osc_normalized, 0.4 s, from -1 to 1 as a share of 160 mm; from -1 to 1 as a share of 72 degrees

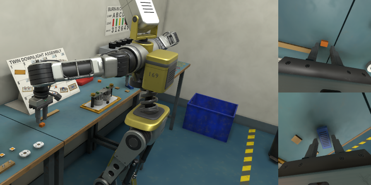R 290 -478 32, 0 0 -100, -50 -86 0, 42. L 402 279 43, 0 0 -100, -3 100 0, 34. Base. Camera -421 1150 713, 33 -86 -38, -90 -41 13

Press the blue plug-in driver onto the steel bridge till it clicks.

[-0.001, -0.001, -0.069, 0.000, 0.000, 0.000, 0.24, 0.000, 0.000, 0.000, 0.000, 0.000, 0.000, 0.37, 0.000, 0.000, 0.000]
